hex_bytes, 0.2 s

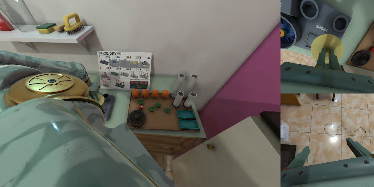R 52 891 -544, -9 84 -53, -96 -21 -17, 110. L -273 466 361, 8 100 0, 99 -8 9, 11. Base. Head 50 49. Camera 1390, 0 75 66, 100 0 0

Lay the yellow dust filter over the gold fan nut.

8008008008008008000008385BD7C67F980C749FFF800800800800800
